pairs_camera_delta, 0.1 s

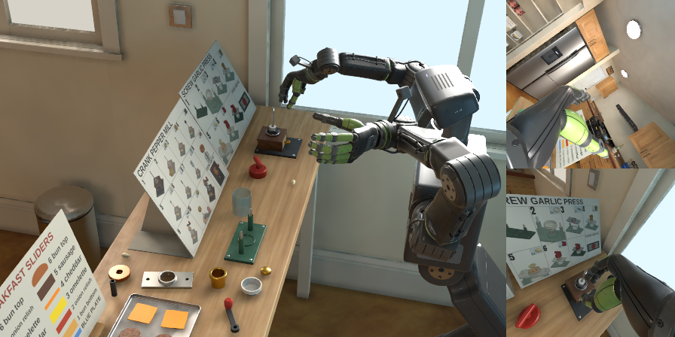R 109 -216 2262, -35 84 42, -36 -53 77, 28, tips 15 25 124, 23 68 126, 6 68 125, -10 40 66, -22 39 60. L 135 -85 1473, -98 -22 1, 11 -48 87, 96, tips 15 12 123, 21 -106 124, 4 -106 125, -13 -107 122, -28 -104 102. Base. Camera 1291, 1 -83 -56

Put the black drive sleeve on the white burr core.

R: position x=+20 y=+14 z=-23 rotation rx=-1.5 ry=-0.8 rz=+2.5 thumb thumb_x=+0 thumb_y=+0 thumb_z=+0 index index_x=+0 index_y=-1 index_z=+0 ring ring_x=+0 ring_y=+0 ring_z=+0 little little_x=+0 little_y=+0 little_z=+0 | L: position x=+1 y=+0 z=+0 | base forward=+0 left=+0 turn_left=+0.0
